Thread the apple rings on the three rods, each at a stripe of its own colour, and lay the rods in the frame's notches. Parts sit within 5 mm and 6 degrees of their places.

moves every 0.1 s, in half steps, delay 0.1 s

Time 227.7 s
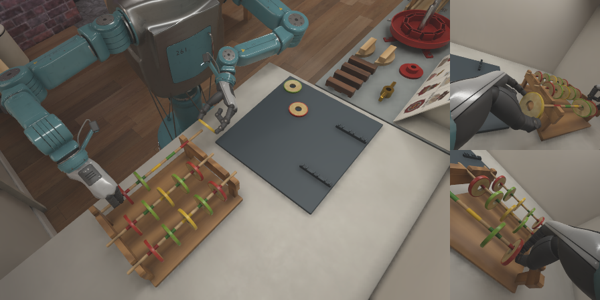C556 R419663323500600499571500429000t516536625i517554626m506545567e353627391 L478663381435539435429500571040t515492625i515417625m507457567e550650472

L489500488495500505500e485528499
R500500500502502500500 L476502477490500511500e470552495
L471506472489500513500
L473502472488500511500
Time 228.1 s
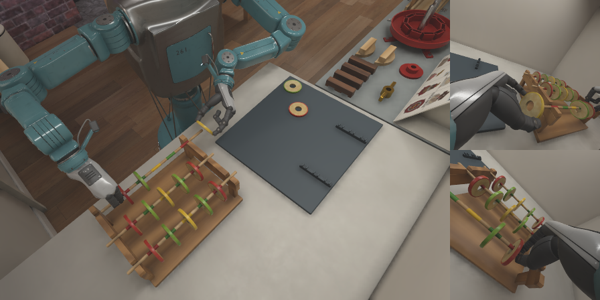C556 R419663323500600500570500429000t516536625i517554626m506545567e353627391 L475663379433535434430500571040t515492625i515417625m507457567e547655471

L478494478492500508500
R500494500 L487486487t501495500m500499499
R500482500 L492476494
R500468500 L495466495
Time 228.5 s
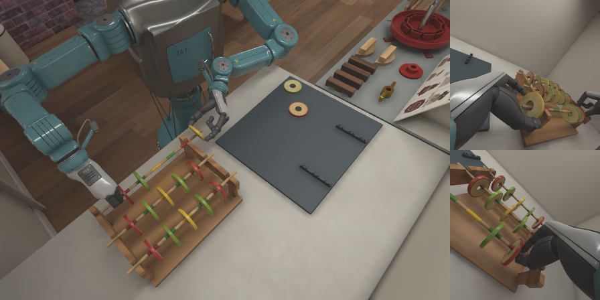C556 R419663323500600500570500429000t516536625i517554626m506545567e353627391 L471662374432527432430500571040t515492625i515417625m507456567e542659469

R500456500 L492454494503500495500e499456478
R500452500 L489450488508500492500
R502464500 L478462478515500486500
R502482500 L465478467518500481500e464434453
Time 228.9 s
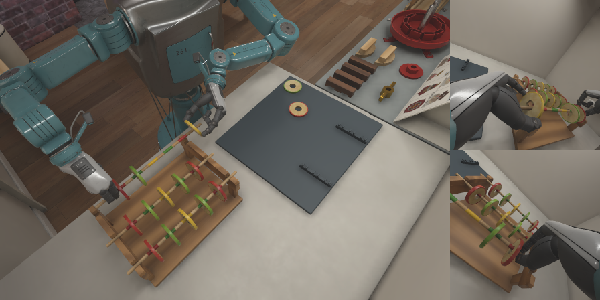C556 R419654323500600500570500429000t516536625i517554626m506545567e354625390 L469653373432531433430500571041t516492625i515417625m507456566e541651465

L452488454515500484500e447436449
R498502500 L444498447510500489500e434454454
R498518500 L452516454506500492500e439482467
R500536500 L465534467506500492500e450500479
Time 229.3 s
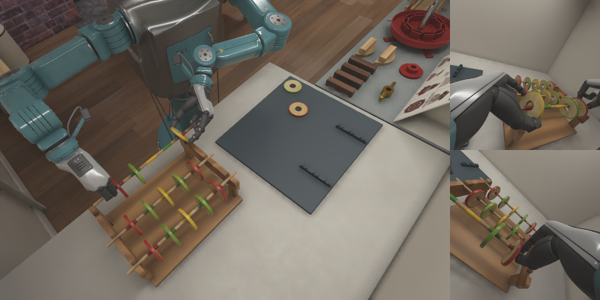C556 R419652323500600500570500429000t516536625i517554626m506545567e355625389 L460651364436545437430500571041t516492625i515417625m507456566e530639454

R500548500 L478548478508500492500e464510488
R500548500 L485548487510500489500e471506490
R500534500 L488536493515500484500e471490488
R500514500 L490518494518500481500e470474487
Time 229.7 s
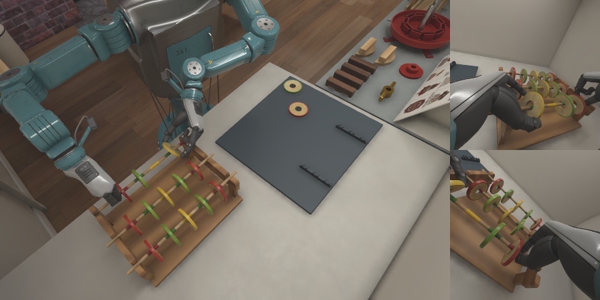C556 R419661323500600500570500429000t516536625i517554626m506545567e353627391 L454660358439553440430500571041t516492625i515417625m507456566e522640451

L493506497513500487500e479478491
hold
hold
hold
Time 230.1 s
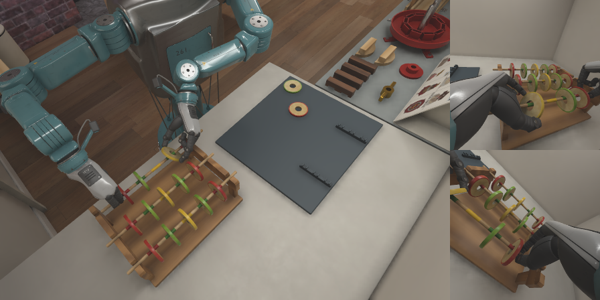C556 R419663323500600500570500429000t516536625i517554626m506545567e353627391 L453663358445563446430500571041t516492625i515417625m507456566e517636449

hold
Lt500496500i500504500
Lt500499500i500501500
Lt500501500i500499500
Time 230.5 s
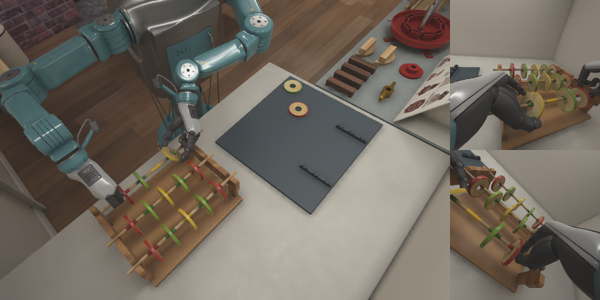C556 R419663323500600500570500429000t516536625i517554626m506545567e353627391 L453663358445563445430500571041t516492625i515417625m507456566e517636449

Lt500501500i500499500
Lt500502500i500498500
Lt500503500i500498500
Lt500504500i500494500m500500502
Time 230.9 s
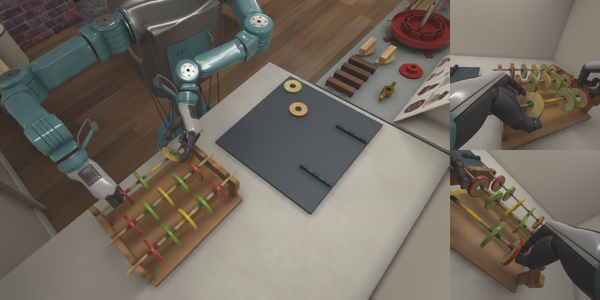C556 R419663323500600500570500429000t516536625i517554626m506545567e353627391 L453663358445563445430500571043t515493625i515415625m507456566e517636449

Lt500502500m500501505
Lm500500505
Lm500500505
hold
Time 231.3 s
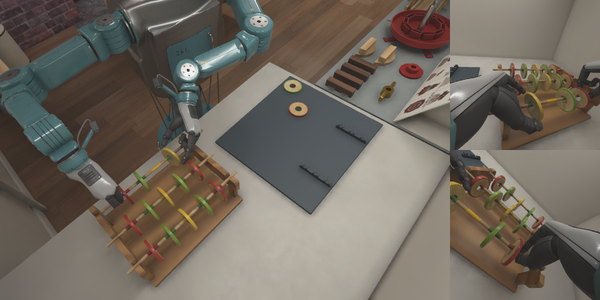C556 R419663323500600500570500429000t516536625i517554626m506545567e353627391 L453663358445563445430500571048t515496625i515410625m507456570e517636449

Lm500500502
L502496500
L508480506502500500500m500500501
R503500503 L516462517505498497500
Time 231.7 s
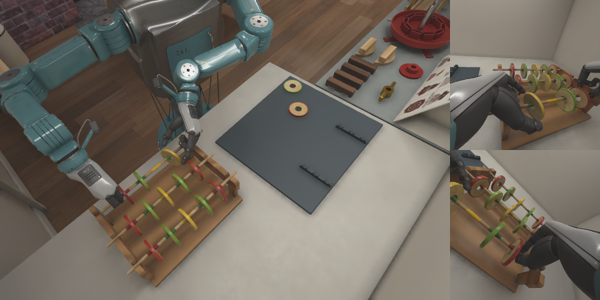C556 R419663323500600500570500429000t516536625i517554626m506545567e353627391 L453662358445563445430500571049t515496625i515410625m507456573e517636449

R516500515 L532448529508498492500e532442507
R530500530 L549444542512496489500e547422516
R546498545 L567456556515496486500e557436524
R556500555 L577474564517496486500e565454532
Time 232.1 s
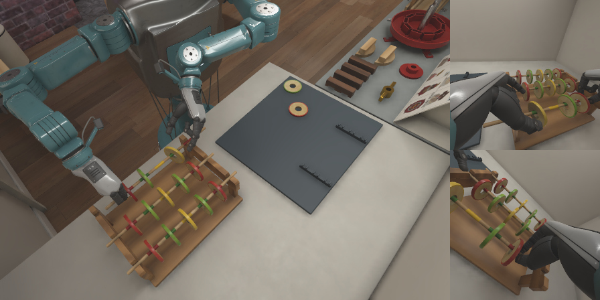C556 R422663326500600500570500429000t516536625i517554626m506545567e353627391 L460653364449568448428500570049t515496625i515410625m507456574e524626451

R558500554500498500500 L584488567519496485500e566464538
R551500550 L584494567519496485500
R538500538 L582506567519496485500
R527500527 L582520567519496485500
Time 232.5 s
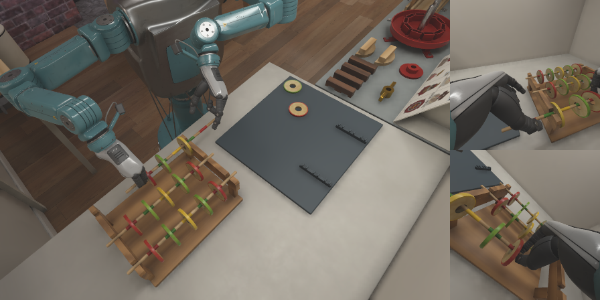C556 R434663337500600500571500429000t516536625i517554626m506545567e354627390 L477649378458579456426499567049t515496625i515410625m507456574e538618459

R516500515 L581526565519496485500e554490545
R508500506 L581528565519496485500e552496547
L581528565519494485500e550506548
L579530566519494485500e546506549
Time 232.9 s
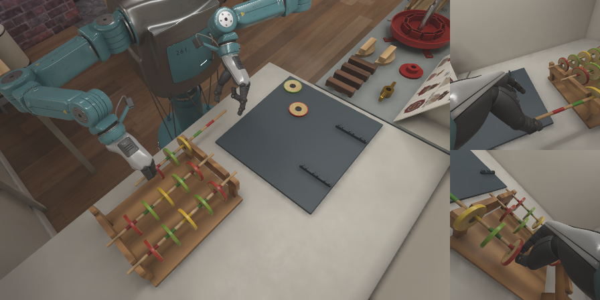C556 R438663341500600500571500429000t516536625i517554626m506545567e355627389 L495654392468588465424498565049t515496625i515410625m507456574e550616468

R495500497 L579528564517496484500e543502551
R492498494 L581526565517496486500e540498556
R485500487 L581526565519496485500e539498559
R478500478 L581526563519496485500e534500558
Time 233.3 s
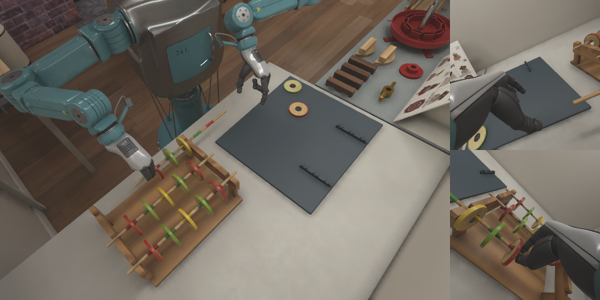C556 R437663341500600500571500429000t516536625i517554626m506545567e355627389 L512660407479595476421499562049t515496625i515410625m507456574e560617480

R465500467 L579528564519496485500e533502560
R454500455 L579528564517494486500e529502561
R446500447 L579528566517494486500e525504562
R444500445 L579530564517496486500e521506561
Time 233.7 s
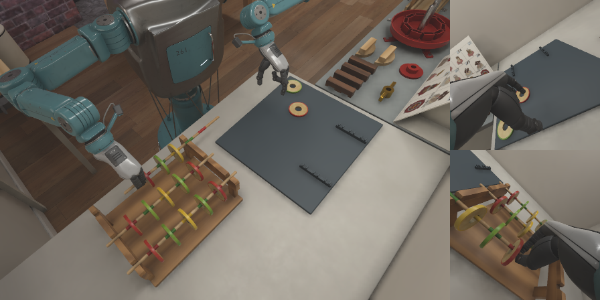C556 R430663334500600500571500429000t516536625i517554626m506545567e353627390 L530666421490599488419499559049t515496625i515410625m507456574e567618493

R452500452 L573536559514496489500
R465498465 L566538552510498491500
R481498482 L551536541507498494500
L536528529
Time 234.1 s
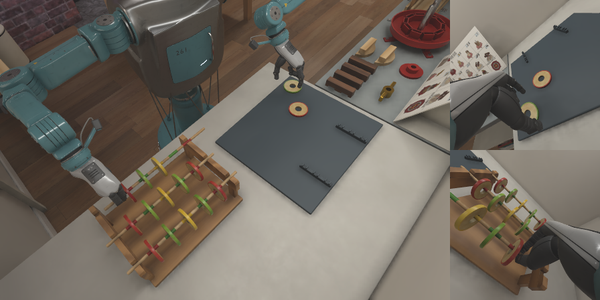C556 R420663324500600500571500429000t516536625i517554626m506545567e353627391 L546674434499600498418500557049t515496625i515410625m507456574e571621507

L518516514
L507504504
hold
hold
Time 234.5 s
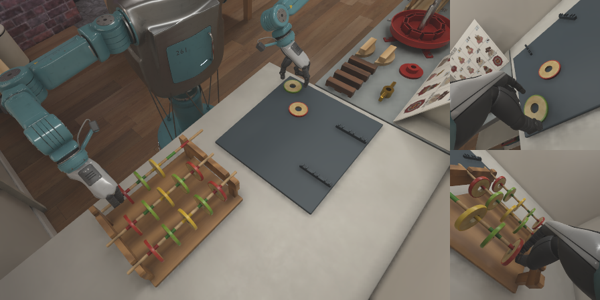C556 R419663323500600500571500429000t516536625i517554626m506545567e353627391 L551678438500600499417500556049t515496625i515410625m507456574e573623513

R500500500
hold
hold
hold
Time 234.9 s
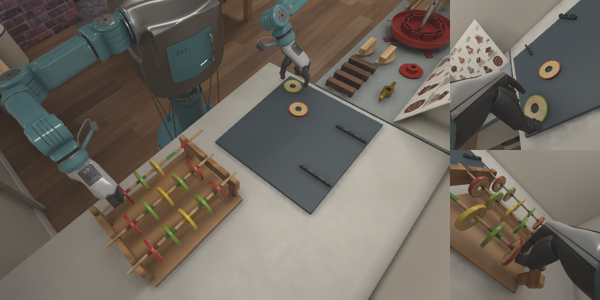C556 R419663323500600500571500429000t516536625i517554626m506545567e353627391 L551677438500600499417500556049t515496625i515410625m507456574e572623513

hold
hold
hold
hold
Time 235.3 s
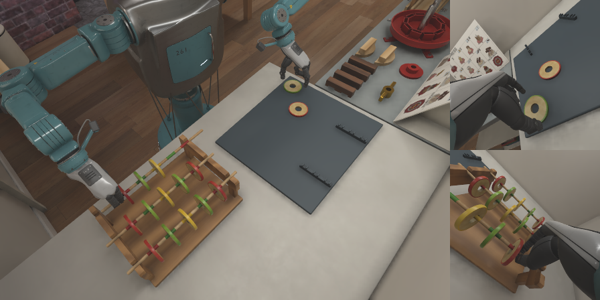C556 R419663323500600500571500429000t516536625i517554626m506545567e353627391 L551677438500600499417500556049t515496625i515410625m507456574e572623513

L500512500t500503500i500498500
L498522500502500500500
L500526500
L500522500
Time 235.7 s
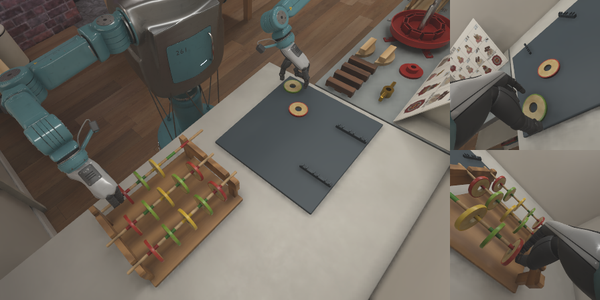C556 R419663323500600500571500429000t516536625i517554626m506545567e353627391 L551680438500600500417500556051t515498625i515408625m507456574e572624512

L500514500
hold
hold
hold
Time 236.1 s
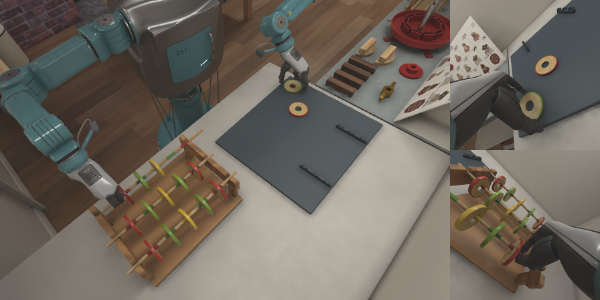C556 R419663323500600500571500429000t516536625i517554626m506545567e353627391 L551683438500600500417500556052t515499625i515408625m507456574e572626512

hold
Lt500498500i500503500
Lt500493500i500508500
L500502500t500489500i500512500
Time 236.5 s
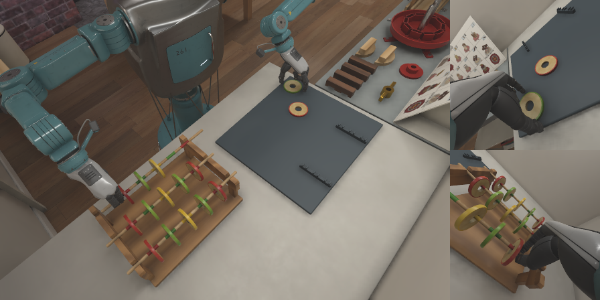C556 R419663323500600500571500429000t516536625i517554626m506545567e353627391 L551683438500600500417500556051t515499625i515408625m507456574e572626512

Lt500489500i500505500
Lt500501500i501500500
Lt500499500i501505500m500500499
L498498500t500498500i500507500m500500497
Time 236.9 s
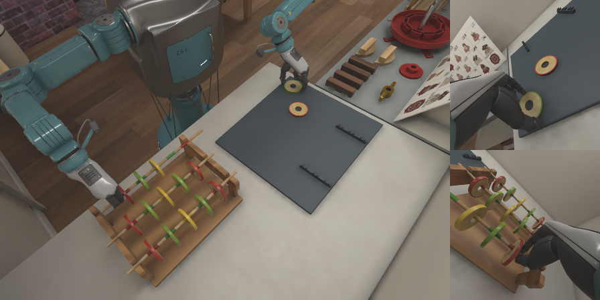C556 R419663323500600500571500429000t516536625i517554626m506545567e353627391 L551683438500600500417500556041t515492625i515414625m507456574e572626512

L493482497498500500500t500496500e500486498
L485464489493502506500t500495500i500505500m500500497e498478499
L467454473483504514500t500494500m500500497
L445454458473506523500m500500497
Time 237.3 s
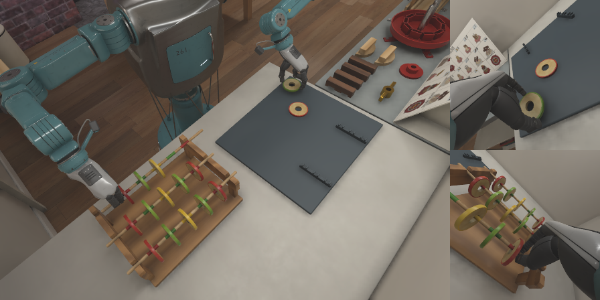C556 R419663323500600500571500429000t516536625i517554626m506545567e353627391 L549679437499600498418500557041t515493625i515417625m507456571e572623512

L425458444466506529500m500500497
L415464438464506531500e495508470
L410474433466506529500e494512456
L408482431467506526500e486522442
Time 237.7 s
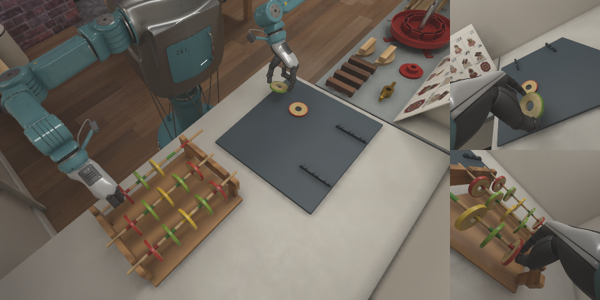C556 R419663323500600500571500429000t516536625i517554626m506545567e353627391 L534670425479595476420498560041t515492625i515417625m507456567e572624508

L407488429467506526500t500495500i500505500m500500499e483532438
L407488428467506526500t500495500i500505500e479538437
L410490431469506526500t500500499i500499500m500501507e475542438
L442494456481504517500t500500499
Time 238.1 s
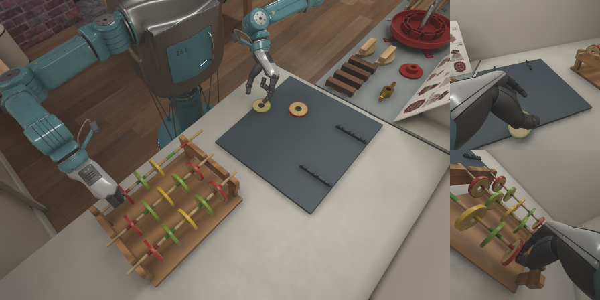C556 R419663323500600500571500429000t516536625i517554626m506545567e353627391 L513666409461581456423498564031t515486625i515423625m507456566e568629495

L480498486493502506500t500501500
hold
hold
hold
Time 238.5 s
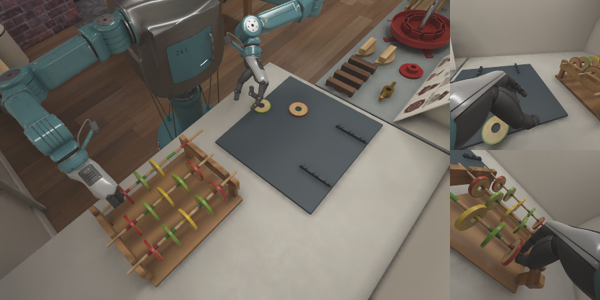C556 R419663323500600500571500429000t516536625i517554626m506545567e353627391 L506665404454574451425497566032t515486624i515421625m507457574e566633489

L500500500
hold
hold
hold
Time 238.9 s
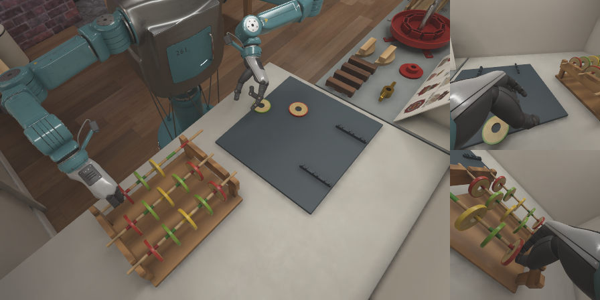C556 R419663323500600500571500429000t516536625i517554626m506545567e353627391 L506665404454574451425497566032t515486624i515421625m507457574e566633489

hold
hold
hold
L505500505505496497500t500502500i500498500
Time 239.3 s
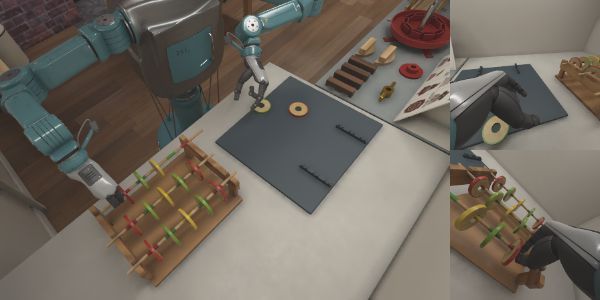C556 R419663323500600500571500429000t516536625i517554626m506545567e353627391 L506665404454574451425498566032t515486624i515421625m507457574e566633489

L511502510510490491500t500507500i500492500
L514502517515484486500t500513500i500487500
L518504523519480483500
L520504524521476483500
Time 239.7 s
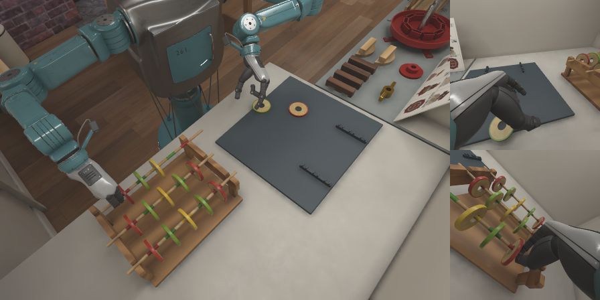C556 R419663323500600500571500429000t516536625i517554626m506545567e353627391 L508665406462579453421498561043t515493625i515413626m507457574e565630487

L522506524522476480500
L522504524524476480500
L522504524524476480500e475470465
L522506524524476480500e474464467
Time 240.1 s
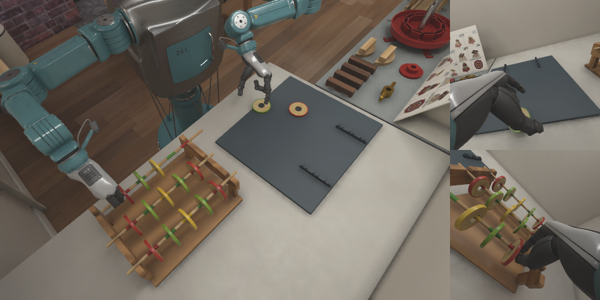C556 R419663323500600500571500429000t516536625i517554626m506545567e353627391 L513667411481590461411501546052t515499624i515408625m507457574e561625481

L522506524522476480500e472456470
L520512522520476481500e470456470
L516522517519478483500e468462471
L510534508514486489500e474472477
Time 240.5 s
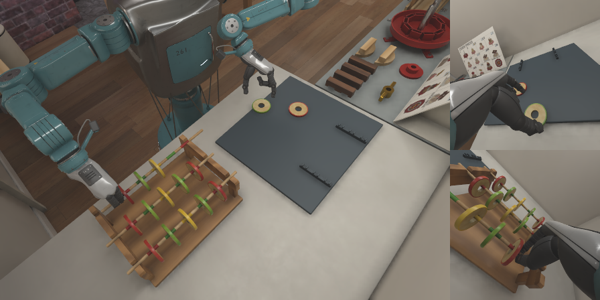C556 R419663323500600500571500429000t516536625i517554626m506545567e353627391 L518669417500597475405508530052t515499624i515407625m507457574e556617474

L505540503509492494500e479488480
L500530502e489498488
L500512500e495500495
hold
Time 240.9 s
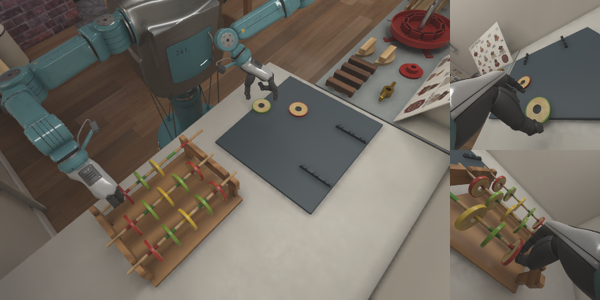C556 R419663323500600500571500429000t516536625i517554626m506545567e353627391 L520676418507598482403511523052t515499624i515407625m507457574e551614470

hold
hold
L500504498504506499500
L501506496506512499500
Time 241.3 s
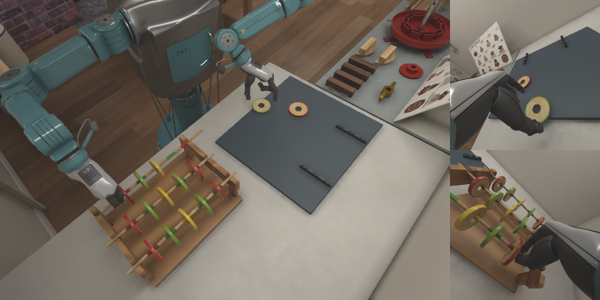C556 R419663323500600500571500429000t516536625i517554626m506545567e353627391 L520676418507598482403511523052t515499624i515407625m507457574e551613470

L501508496510518500500
L501510496512522499500
L501512494512522499500
L501512494512522499500
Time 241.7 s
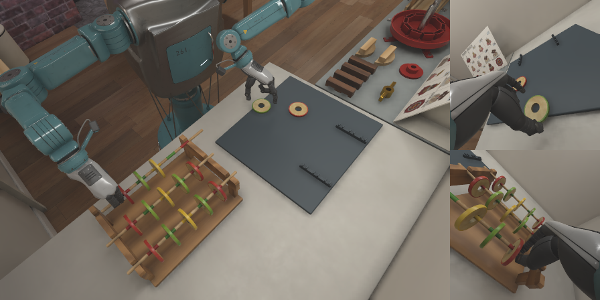C556 R419663323500600500571500429000t516536625i517554626m506545567e353627391 L520678418506599488407510536052t515499624i515407625m507457574e552613471

L501512496510518500500
L501514496506512501500
L500518498
L500522500502502500500
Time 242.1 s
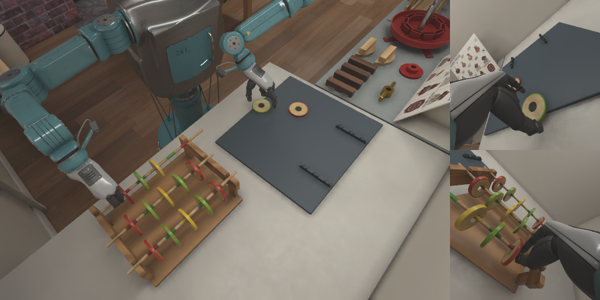C556 R419663323500600500571500429000t516536625i517554626m506545567e353627391 L520681417505600495413507548052t515499624i515407625m507457574e553614472

L500514500
hold
L500500500
hold
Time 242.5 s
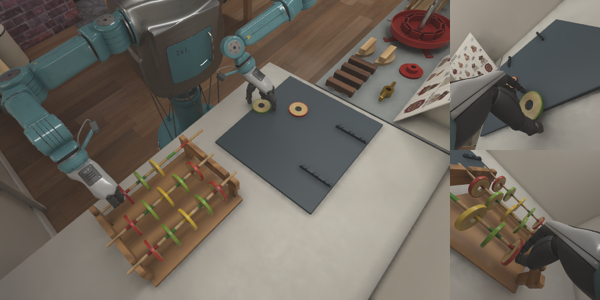C556 R419663323500600500571500429000t516536625i517554626m506545567e353627391 L520684417505600496413507549052t515499624i515407625m507457574e553616471

hold
hold
Lt500495500i500505500
Lt500489500i500510500
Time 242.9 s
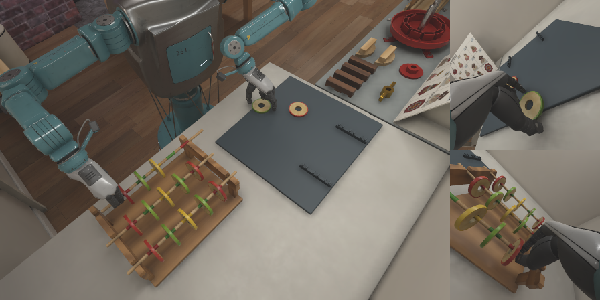C556 R419663323500600500571500429000t516536625i517554626m506545567e353627391 L520684417505600495413507549052t515499624i515407625m507457574e553616471

Lt500488500i500512500
Lt500497500i500502500
Lt500497500i500504500m500500498
Lm500500497
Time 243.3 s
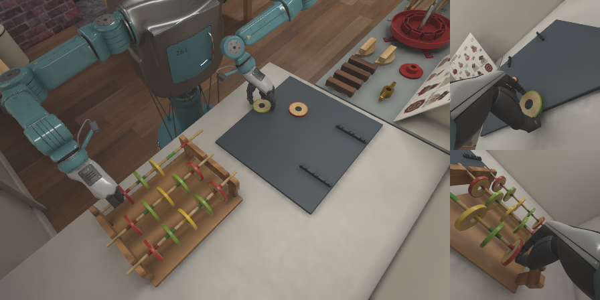C556 R419663323500600500571500429000t516536625i517554626m506545567e353627391 L520684417505600495413507549042t515492624i515414625m507457574e553616471

L500492498499500502500t500495500i500506500m500500497
L495472495495502505500m500500497e502480508
L485456489486504511500t501494500m500500497
L472448478474508522500i501505500m500500497
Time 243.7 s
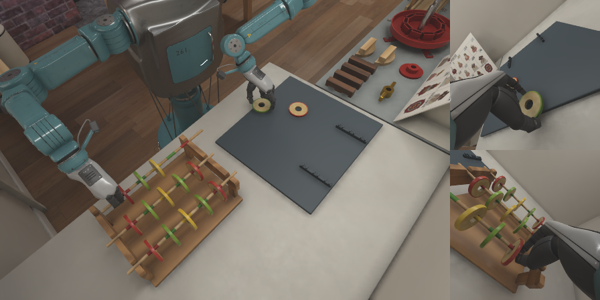C556 R419663323500600500571500429000t516536625i517554626m506545567e353627391 L520681416504600494413506549041t515492624i515415625m507457570e553614472

L457450467464512531500
L445458458459514534500t500495500m500499498
L434468448455514537500e512530507
L429476443456514539500e506540499
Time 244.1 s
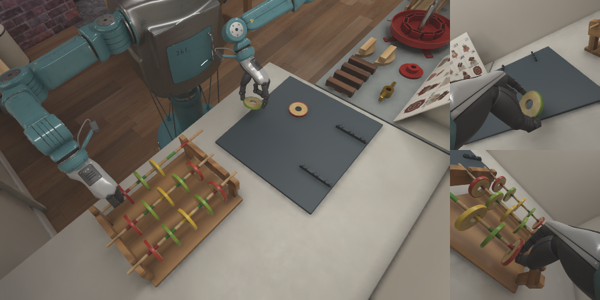C556 R419663323500600500571500429000t516536625i517554626m506545567e353627391 L511671409483594471416502555041t515492624i515415625m507457567e557614477

L427480441456514539500e500552492
L424482440453514538500e494564485
L426486439455514537500e488572482
L428488441457514537500e482592484
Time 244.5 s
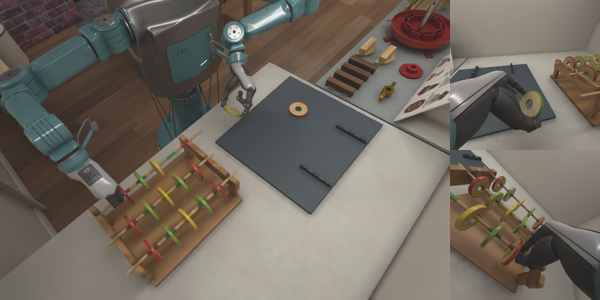C556 R419663323500600500571500429000t516536625i517554626m506545567e353627391 L494665395455572447423499563041t515492624i515415625m507456566e557624475

L436492445462512532500e474610488
L448506455471510525500e469610491
L467512467481506515500e472582496
L486508483489502507500
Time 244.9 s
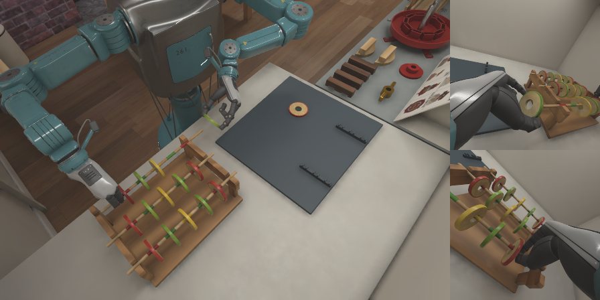C556 R419663323500600500571500429000t516536625i517554626m506545567e353627391 L480662383436544437429499571041t515492624i515415625m507456566e552645472

L495502497497500503500
hold
L500500500
hold
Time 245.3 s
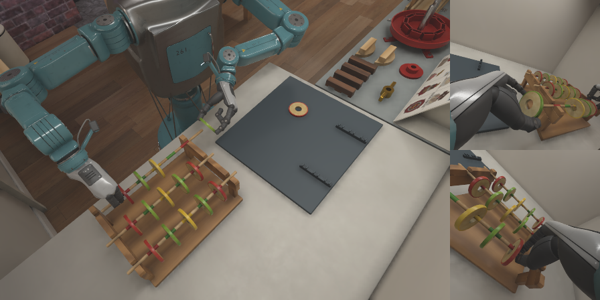C556 R419663323500600500571500429000t516536625i517554626m506545567e353627391 L478663381434539435430500571041t515492624i515415625m507456566e550650472

hold
hold
hold
hold
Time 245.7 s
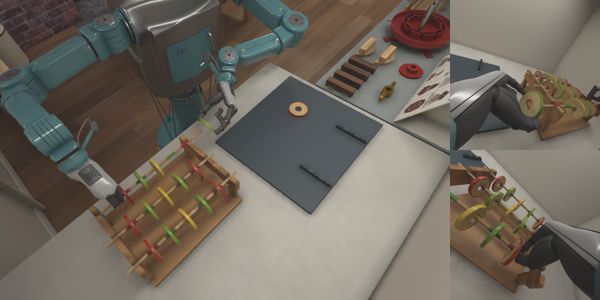C556 R419663323500600500571500429000t516536625i517554626m506545567e353627391 L478663381434539435430500571041t515492624i515415625m507456566e550650472

hold
hold
L485504487495496503500e478534493
L470508476487492507500e456562488
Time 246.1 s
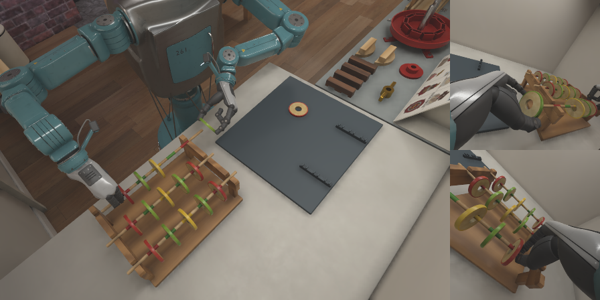C556 R419663323500600500571500429000t516536625i517554626m506545567e353627391 L478663381434539435430500571041t515492624i515415625m507456566e550650472

L466508471486494511500e452560487
L471502472488496511500e457548492
R500498500 L479496480e466532494
R500496500 L487486487497500503500e478514495
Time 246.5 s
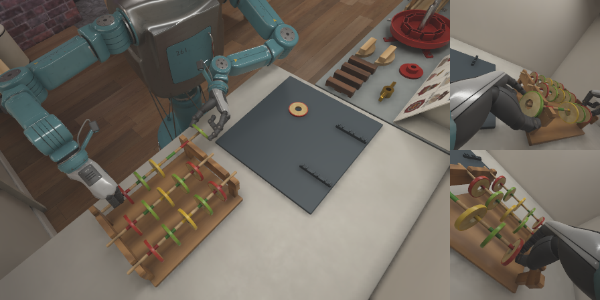C556 R419663323500600500571500429000t516536625i517554626m506545567e353627391 L471664376435529430427501568041t515492624i515415625m507456566e541661469

R500484500 L492474492
R500468500 L492466494500500500500
R500456500 L492454494503500497500
R500452500 L489450490508500492500e497450468
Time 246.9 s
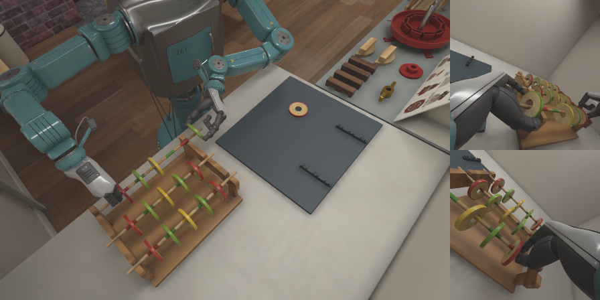C556 R419660323500600500571500429000t516536625i517554626m506545567e353626391 L469659373435527430427501568041t515492624i515415625m507456566e538662467

R500464500 L478462478513500487500e487426456
R500480500 L467478467518500481500e473412449
L453490456515500484500t502495500i500505500e453422449
R500502500 L446500447510500489500e436450456
